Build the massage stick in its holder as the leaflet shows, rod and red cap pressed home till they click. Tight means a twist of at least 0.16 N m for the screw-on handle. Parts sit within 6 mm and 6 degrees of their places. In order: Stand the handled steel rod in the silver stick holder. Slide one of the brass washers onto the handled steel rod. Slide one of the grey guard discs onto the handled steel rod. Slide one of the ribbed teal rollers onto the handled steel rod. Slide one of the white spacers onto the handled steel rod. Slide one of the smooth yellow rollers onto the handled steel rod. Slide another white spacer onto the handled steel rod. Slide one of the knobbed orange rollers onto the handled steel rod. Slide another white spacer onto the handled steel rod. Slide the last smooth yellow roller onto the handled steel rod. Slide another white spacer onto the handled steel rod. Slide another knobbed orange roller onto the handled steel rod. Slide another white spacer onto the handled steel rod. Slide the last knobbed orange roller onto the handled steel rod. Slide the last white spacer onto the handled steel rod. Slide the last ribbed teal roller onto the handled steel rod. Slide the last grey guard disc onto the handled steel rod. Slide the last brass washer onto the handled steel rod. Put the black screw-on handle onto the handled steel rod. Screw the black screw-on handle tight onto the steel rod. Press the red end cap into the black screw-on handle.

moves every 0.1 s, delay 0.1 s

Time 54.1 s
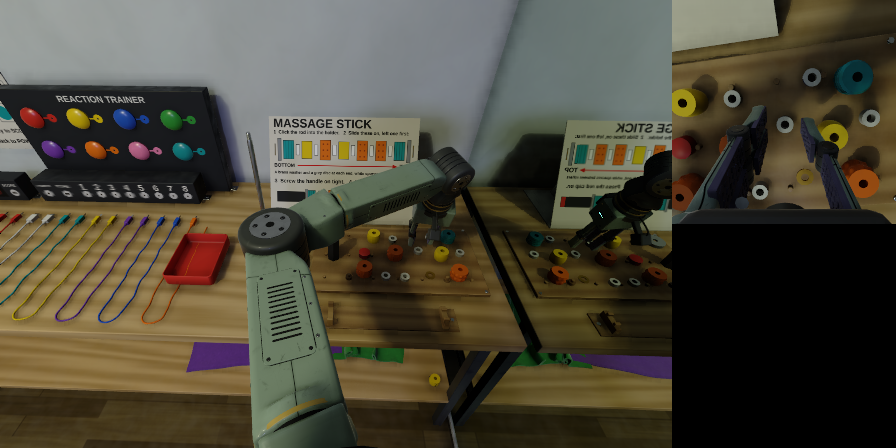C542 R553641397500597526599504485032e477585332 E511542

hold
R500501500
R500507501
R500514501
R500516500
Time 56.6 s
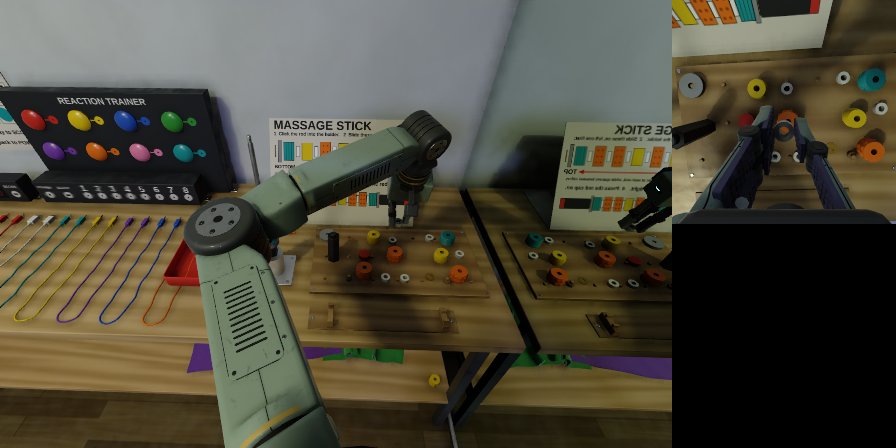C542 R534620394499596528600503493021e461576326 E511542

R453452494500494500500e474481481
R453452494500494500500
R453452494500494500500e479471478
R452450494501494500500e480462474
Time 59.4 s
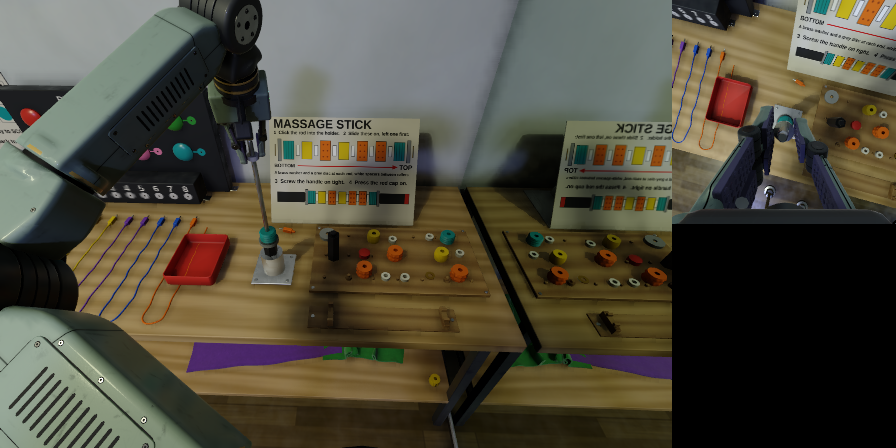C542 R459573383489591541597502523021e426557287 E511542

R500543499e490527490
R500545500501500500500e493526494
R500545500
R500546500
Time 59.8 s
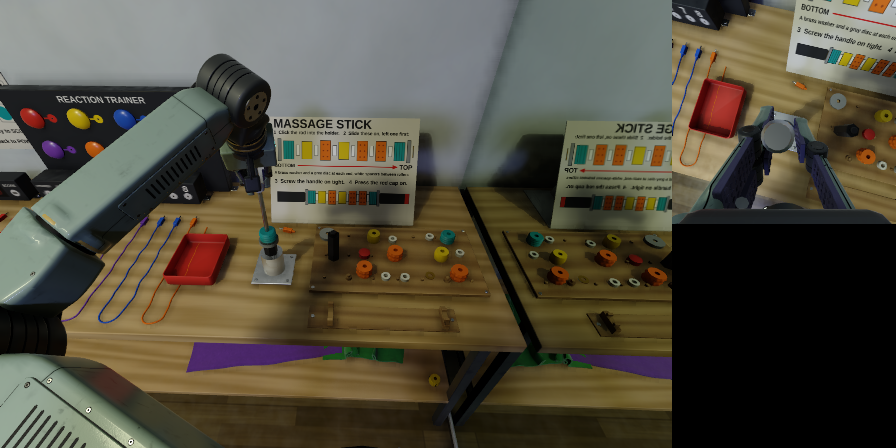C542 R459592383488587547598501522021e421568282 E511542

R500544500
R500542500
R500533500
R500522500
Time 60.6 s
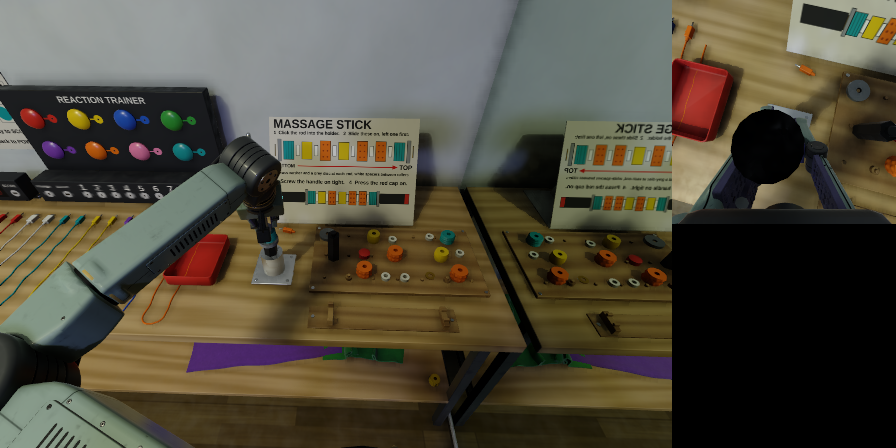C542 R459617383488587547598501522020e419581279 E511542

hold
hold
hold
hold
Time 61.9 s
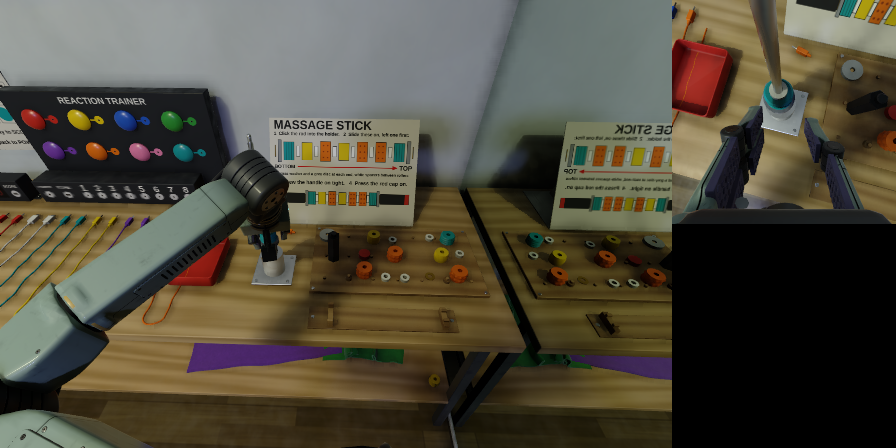C542 R465616369488587548598501522043e417582272 E511542

R558517507e519502547
R561515513e525500554
R563512515e531500556
R562510515500499500500e537500555
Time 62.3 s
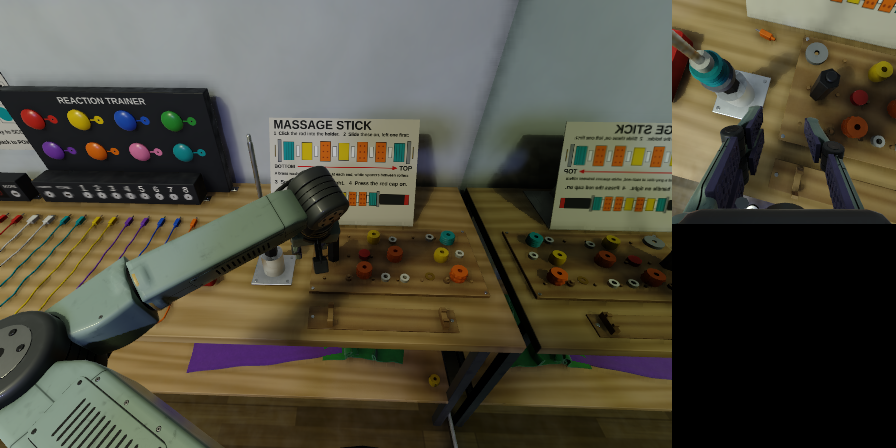C542 R489621370488587548598501522043e424582289 E511542

R562509516e541499551
R563511516500500499500e545502548
R564511516e548504544
R561509515
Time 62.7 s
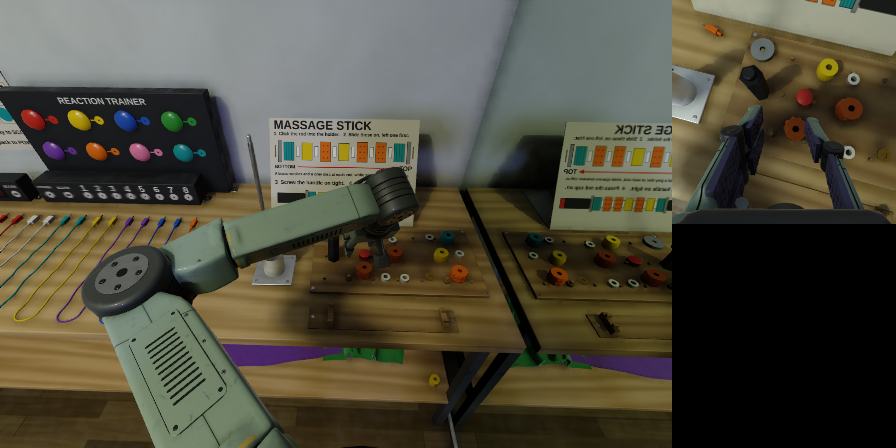C542 R516626377488587547597501523043e441582312 E511542

R563509516
R563510516501500499500
R561511516e555506525
R561512516e557508521
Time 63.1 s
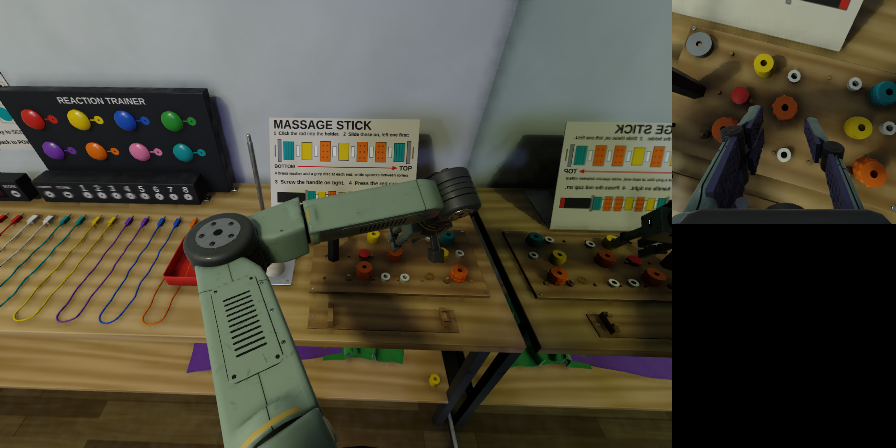C542 R542631384488587547597501524043e464583327 E511542

R554517514
R540522510
R523519506
R510510503
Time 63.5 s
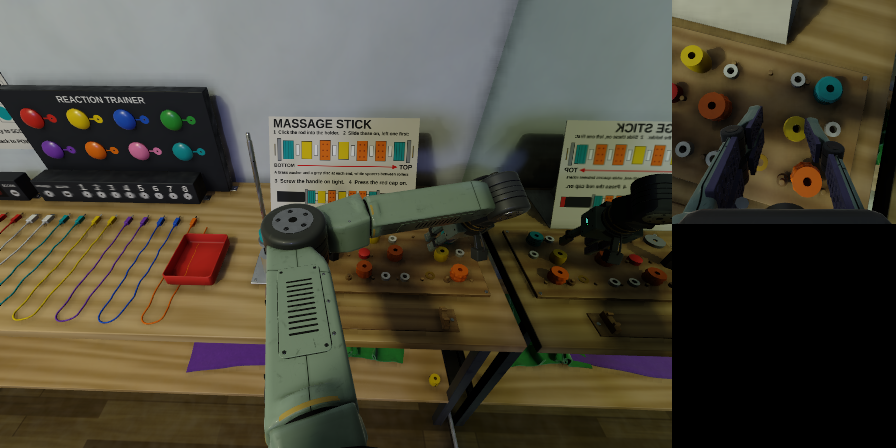C542 R564637390488587547597501524043e486585335 E511542

hold
hold
hold
hold
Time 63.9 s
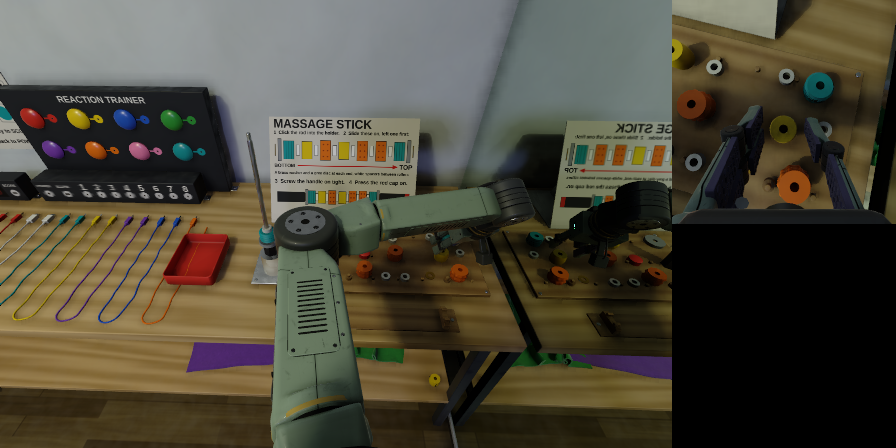C542 R567640391488587548597500523043e488586335 E511542

R499507500
R499514500
R499517501
R500515501
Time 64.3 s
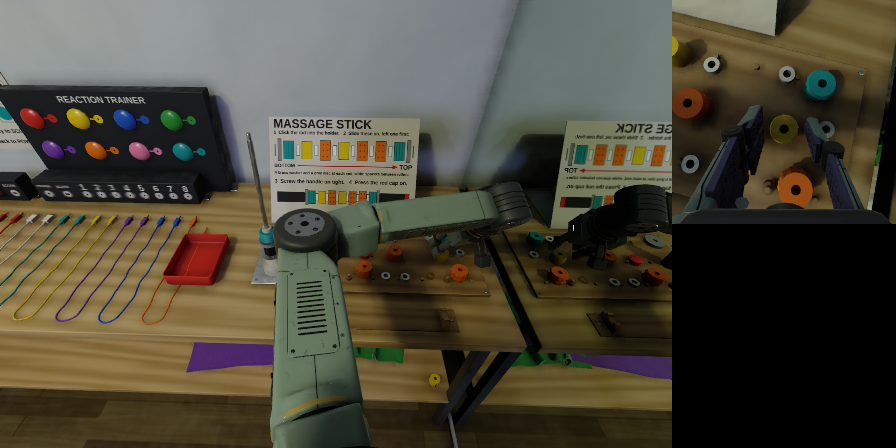C542 R567642391489587548597500523043e488588335 E511542

R500512500
R500508499
R500504500
hold
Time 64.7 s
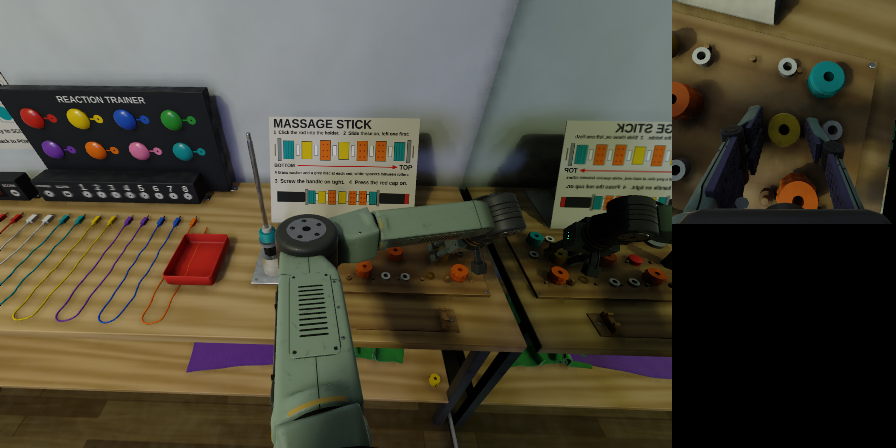C542 R567648391489587548597500523043e488590335 E511542

R500500500
hold
R500500500500499500484
hold
R500500500500500500500
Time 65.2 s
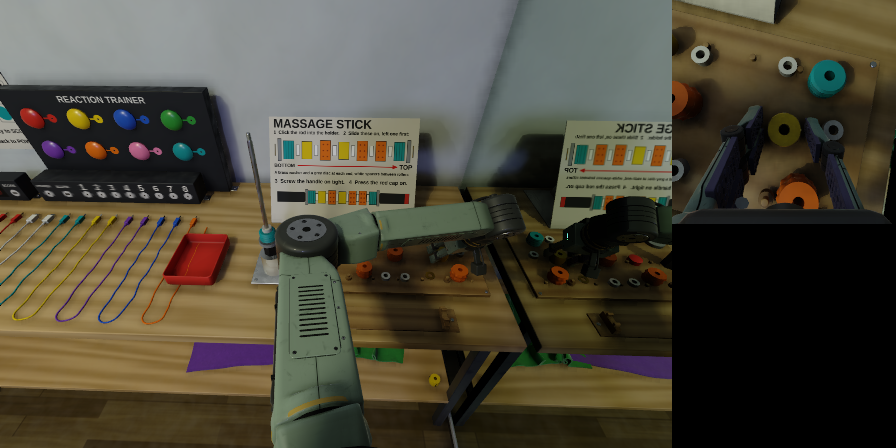C542 R567648391488587548597500524042e488590335 E511542

hold
hold
hold
R500497500
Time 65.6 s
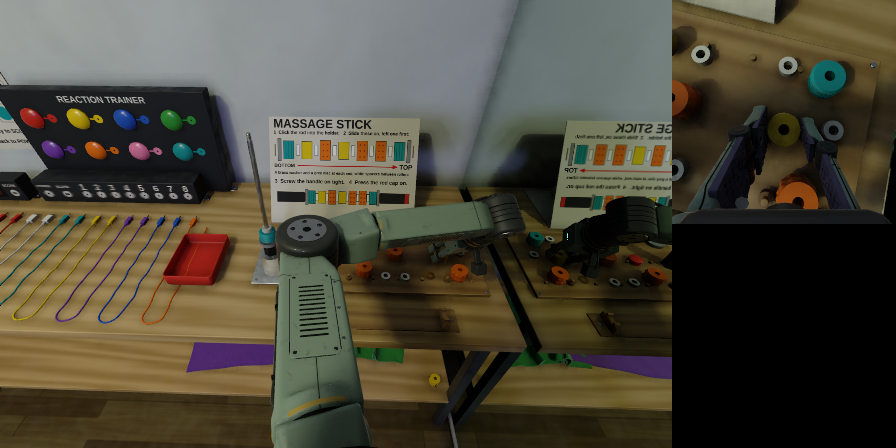C542 R567648391488587548597500524034e488590335 E511542

R498483500e497495500
R493467500
R481456499
R469454498
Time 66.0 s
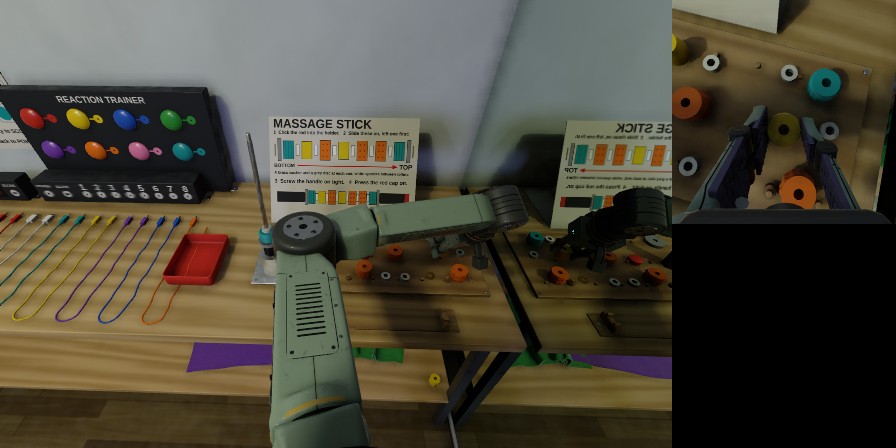C542 R566641391488587548597500524034e486587335 E511542

R459455497e463480491
R454457497e459484487
R451457497
R450457497
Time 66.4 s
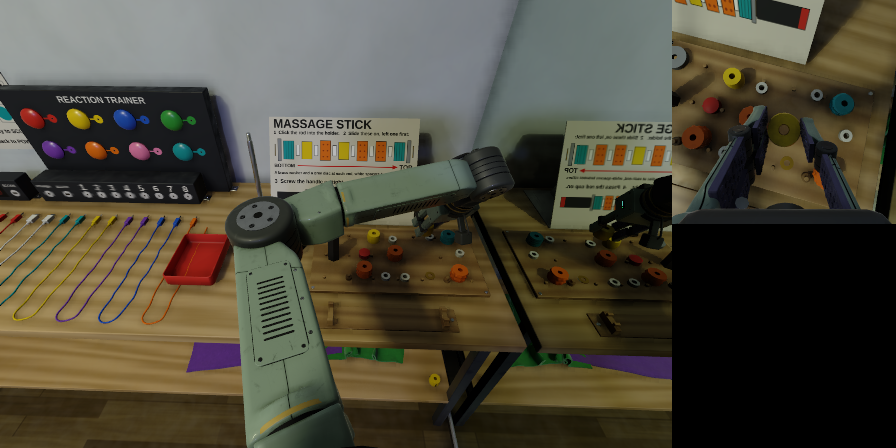C542 R550622389489587548597499523034e472579331 E511542

R450457497
R450457497
R450457496500501500500
R450457496e467473472
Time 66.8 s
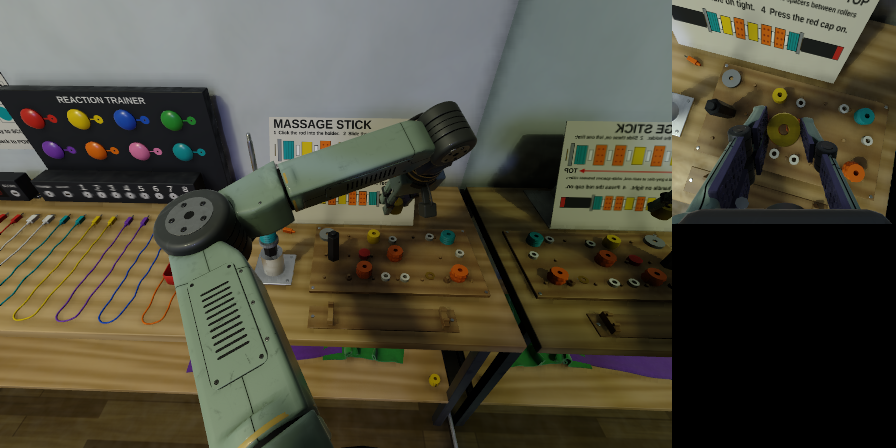C542 R529604388489587548597500524034e455570322 E511542

R451458497e471471471
R452458497e475479473
R450457497
R451458497
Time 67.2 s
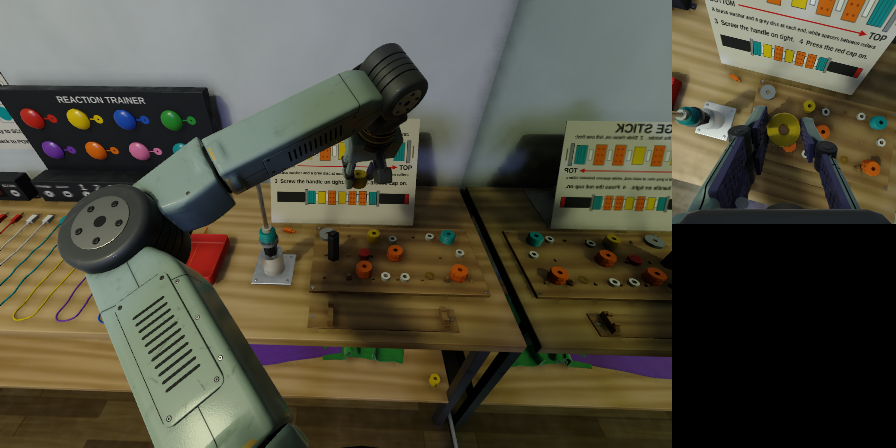C542 R507585386489587548597500522034e442560310 E511542

R451458497
R450458497
R452460497e488476472
R453462497e491476474
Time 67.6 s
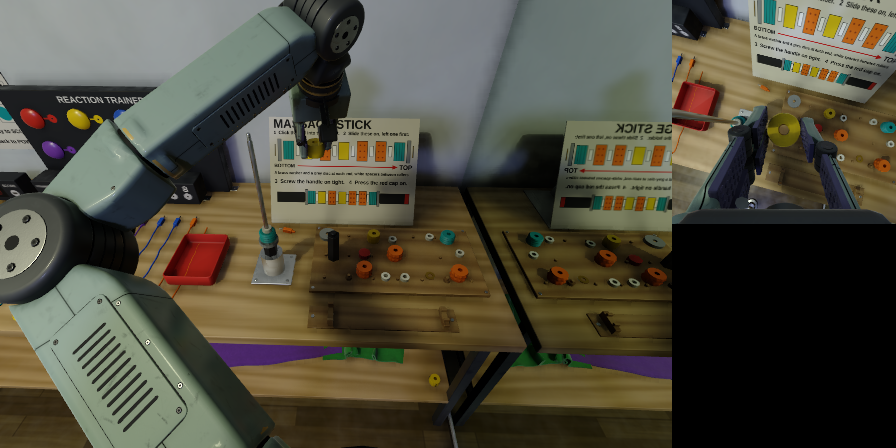C542 R486567384489587548597499522034e434554299 E511542

R455470497
R458480497
R463488498
R473494498
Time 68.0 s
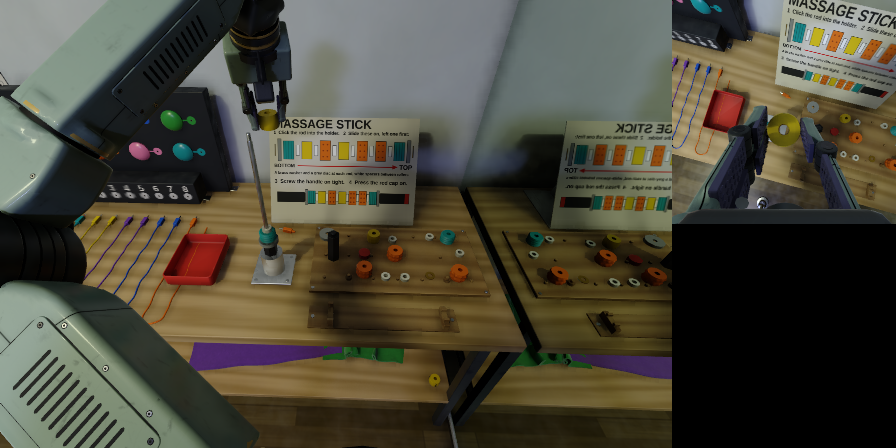C542 R467554383489587548597500522034e431547289 E511542

R485498499
hold
hold
R500500500
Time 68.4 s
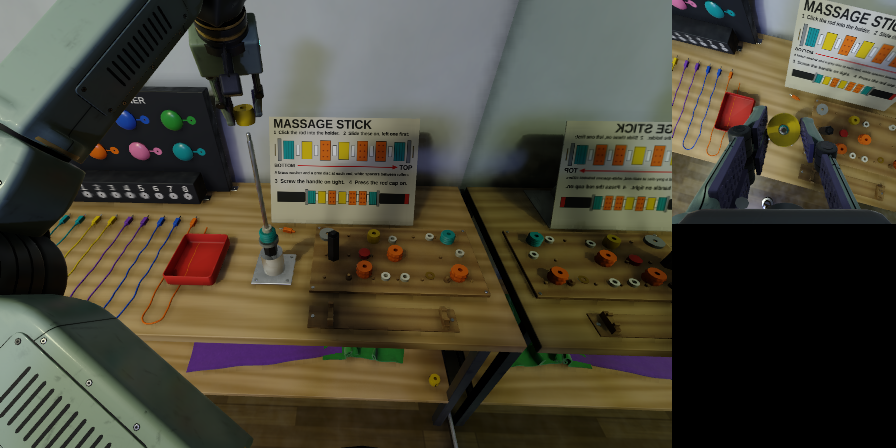C542 R459552382489587548597500523034e429548287 E511542

R500501500
R500508500
R500515500
R500518500
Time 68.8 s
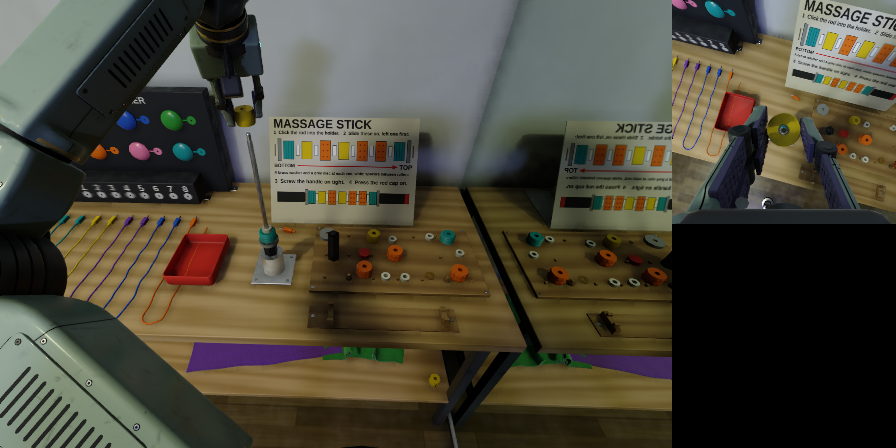C542 R459553382489587548597500523034e428548287 E511542

R500518500
R500522500499501500500
R500527500
R500532500
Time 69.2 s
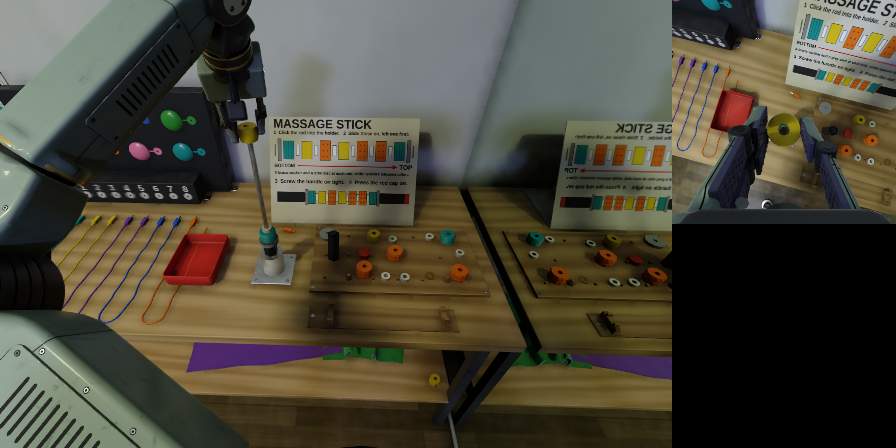C542 R459561382489587548597500522034e426553285 E511542

R500535500
R500537500
R500539500
R500541500e493527496
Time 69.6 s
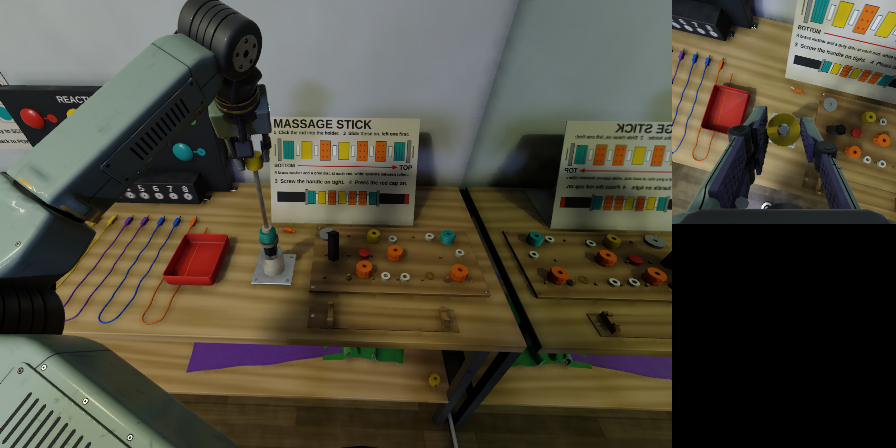C542 R459576382489587548598500522034e423561283 E511542

R500542500
R500543500
R500544500
R500543500
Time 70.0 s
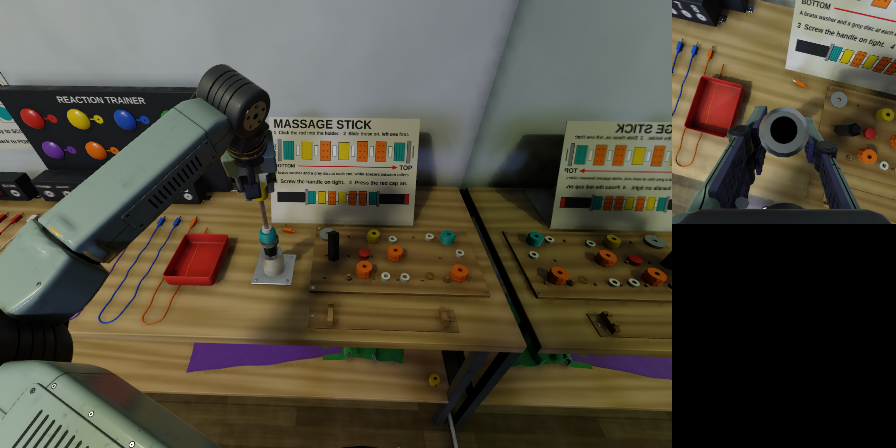C542 R459595382489587548598500522034e420572281 E511542

R500541500
R500531500
R500521500
R500510500
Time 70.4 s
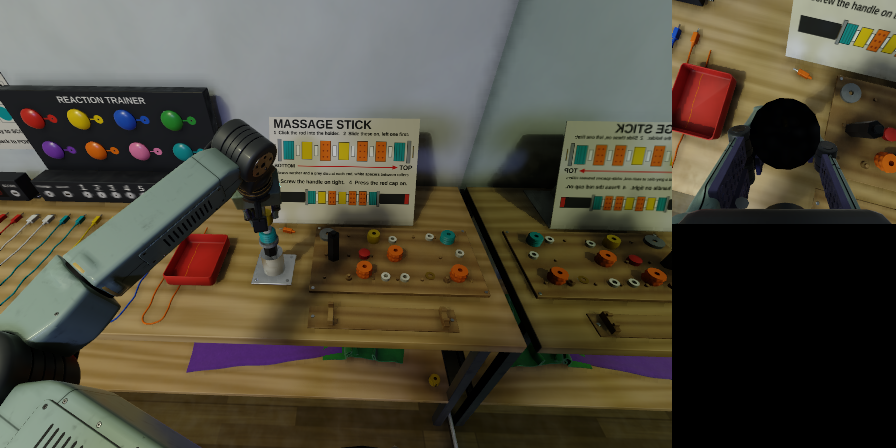C542 R459611382489587547598500522034e419580279 E511542

hold
hold
R500499500500500500510
R500499500500500500508
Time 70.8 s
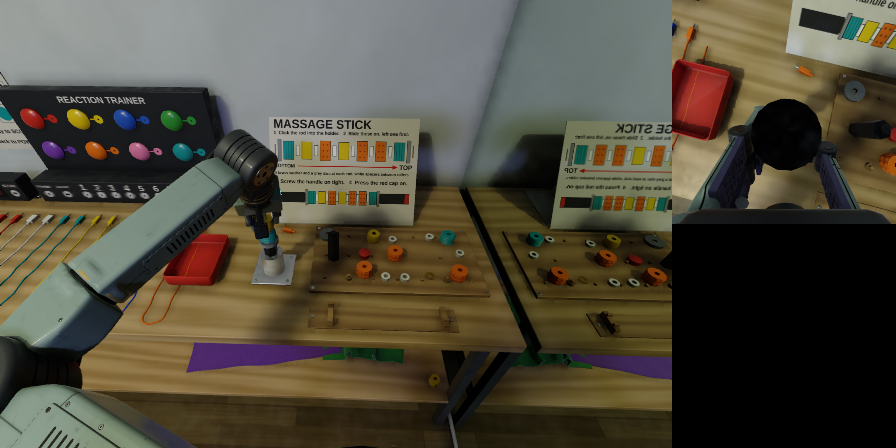C542 R459614382489587547598500522034e419582279 E511542

hold
hold
R501500497
R504497481e496503489
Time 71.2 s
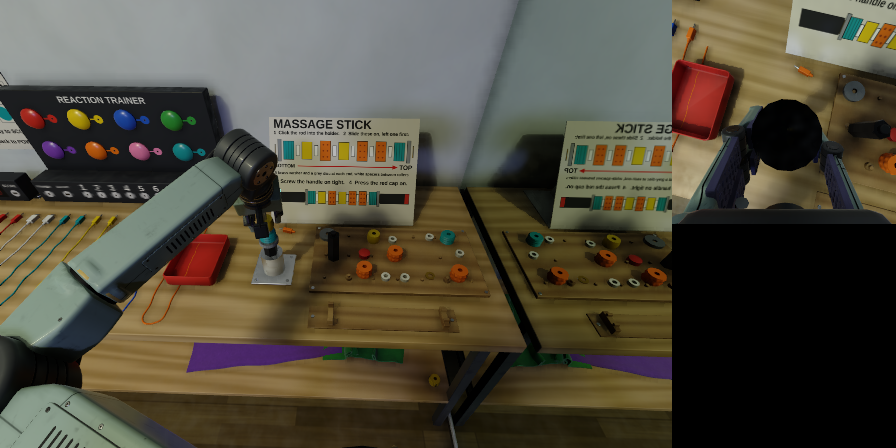C542 R459614382489587547598500522042e419582279 E511542

R509495465500499500500e493502480
R517497460499496500500e493500482
R526503464498491500500
R538513479496484499500
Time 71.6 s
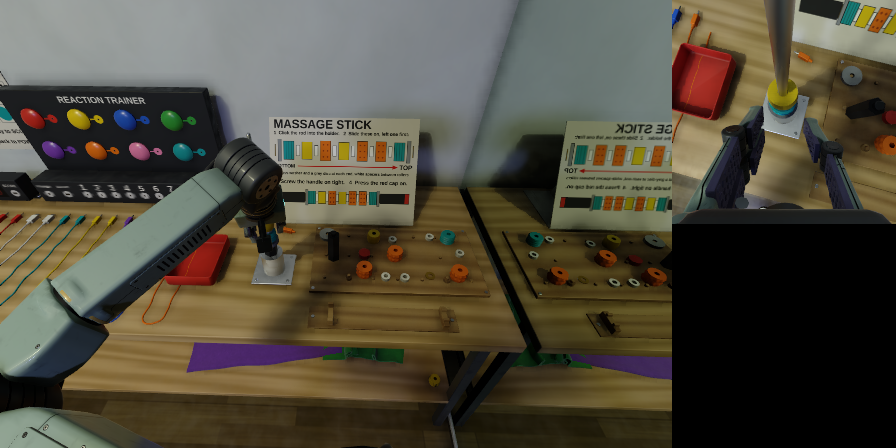C542 R463612371488587547597500524042e417582273 E511542

R546519496495477498500
R551522505494473497500e531480563
R553521508494471497500e537473563
R552519508495472496500e542475557
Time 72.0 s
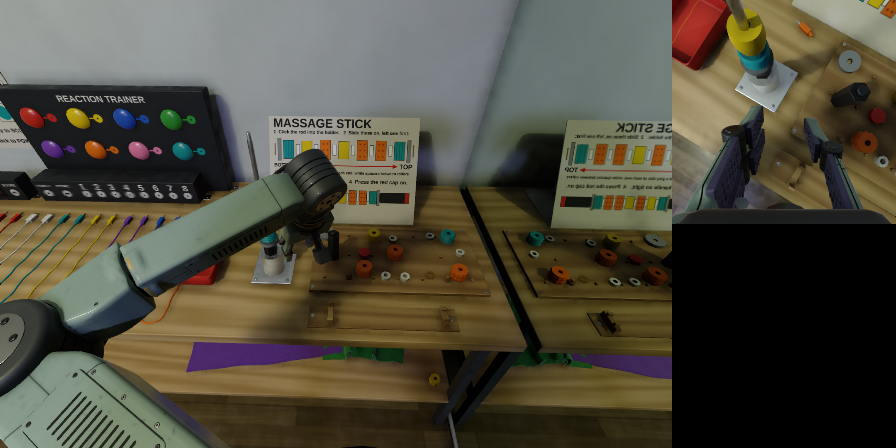C542 R482619366478590536585500553042e424576290 E511542

R553519509496472496500e546479552
R552518510496473496500e548487546
R552518510496473495500e549490540
R552520509496470494500e551501537
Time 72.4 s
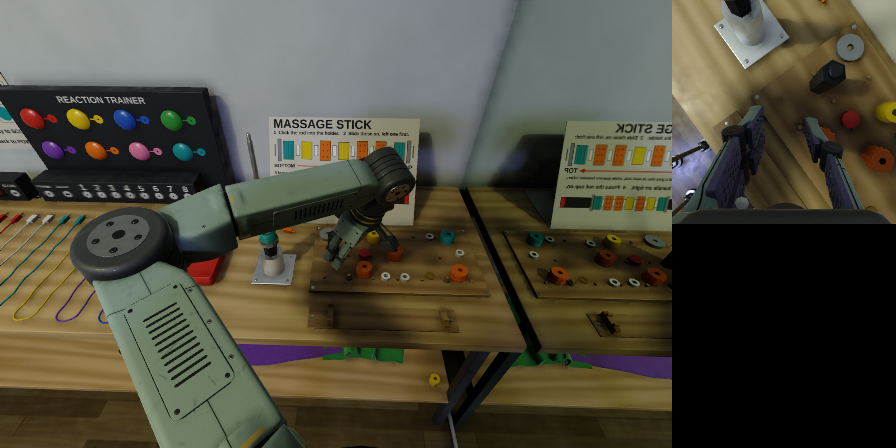C542 R504628371471594519557501582042e444568313 E511542

R549521508496470495500
R540525507497478496500
R530526506499488497500
R515517503
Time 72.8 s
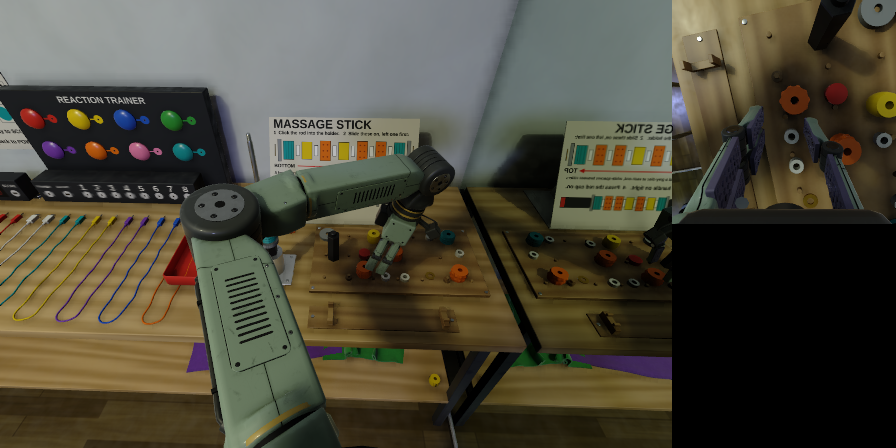C542 R525637374473596501519504598042e464572327 E511542

R504506501
hold
hold
R500507500500500500488
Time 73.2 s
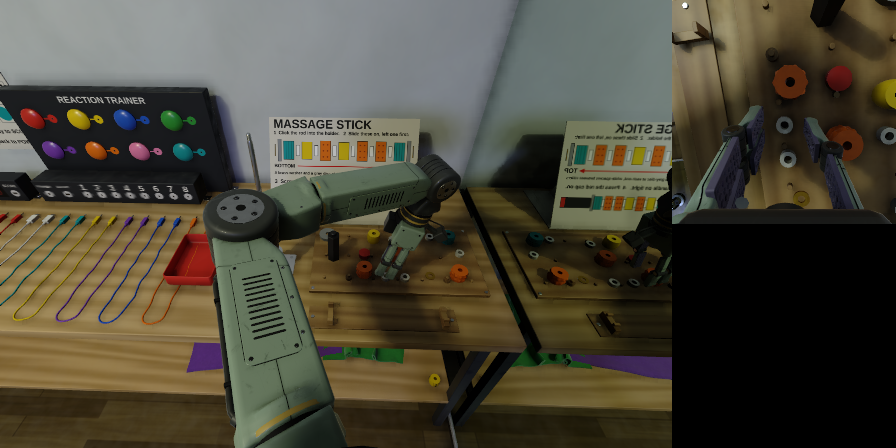C542 R529642375474597500516504599042e467575329 E511542

R500514500
R500517500
R500515500
R500511500
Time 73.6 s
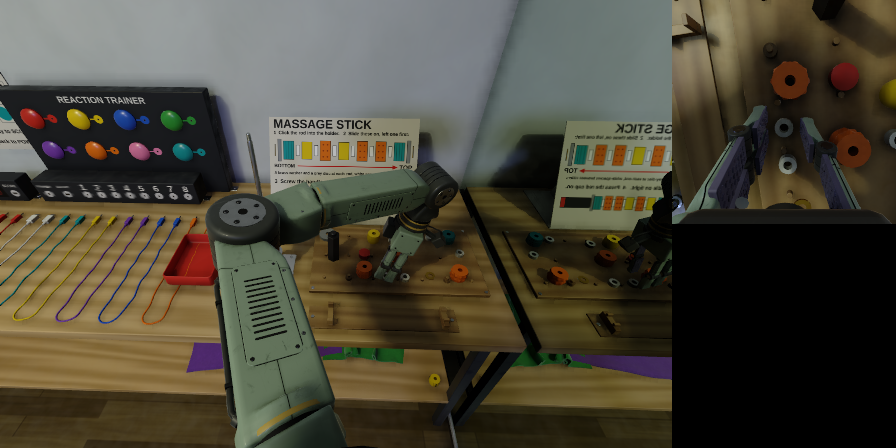C542 R529646375474597500516504599030e468577329 E511542

R500508500
R500505500
hold
hold
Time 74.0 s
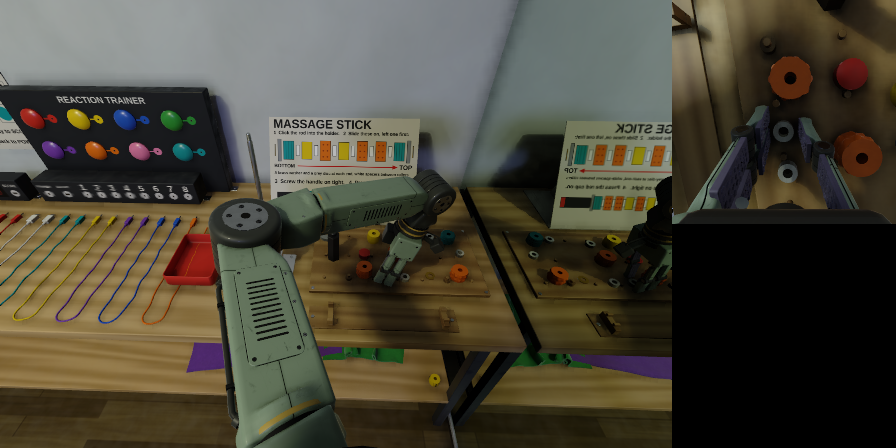C542 R529650375474597500516504599030e468579329 E511542

R500501500501500500484
hold
hold
hold
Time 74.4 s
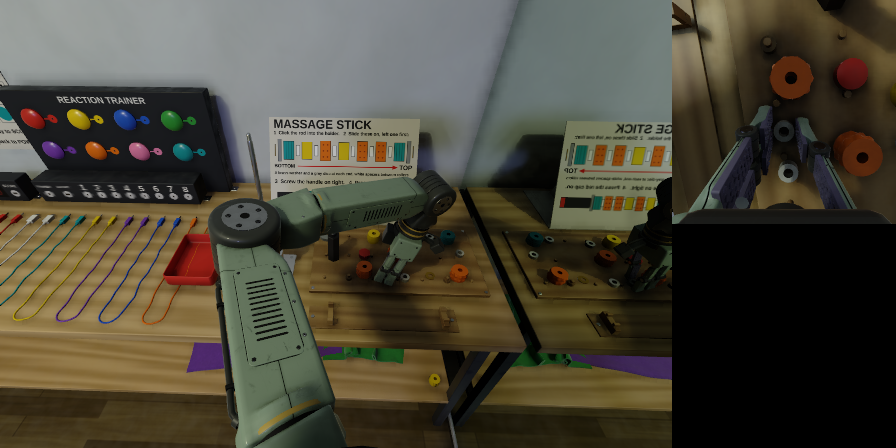C542 R529650375474597501516503599021e468579329 E511542

hold
hold
R499491500
R497474500
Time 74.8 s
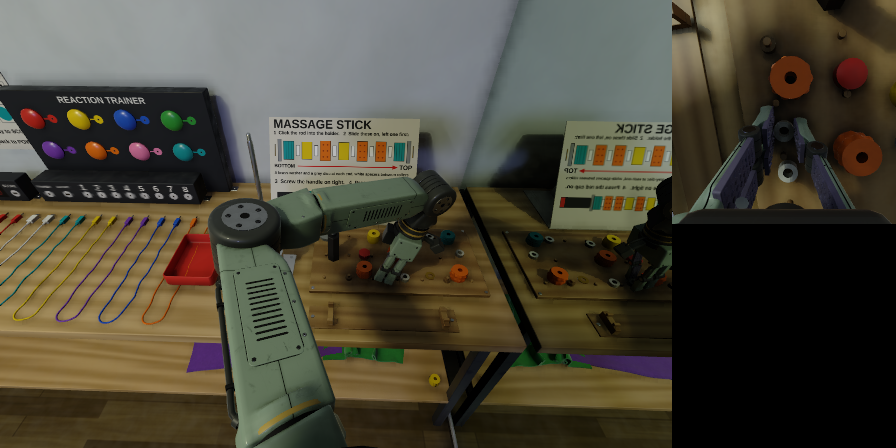C542 R529650375474597501516503599020e468578329 E511542

R490456501500504500500
R480447503500511500500
R471444505500517500500e477461483
R466446504500520501500e475458478
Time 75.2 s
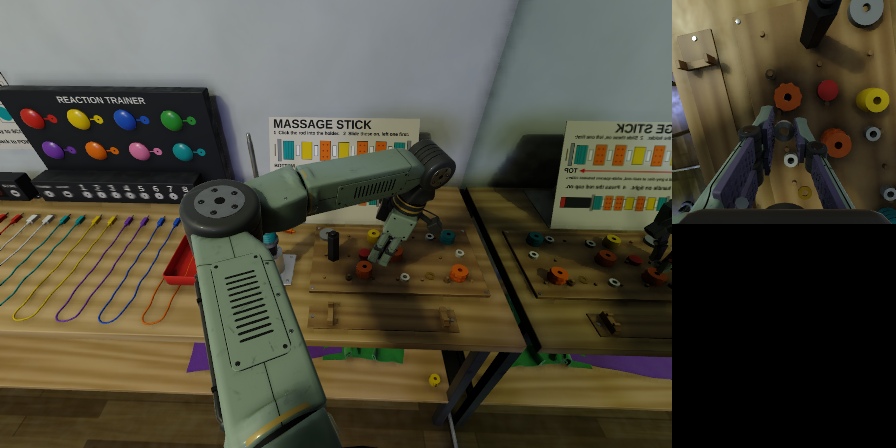C542 R523631376475597505526502596020e463569326 E511542

R463445504500521501500
R463445505500520501500
R462445506501520501500
R462445505501521501500
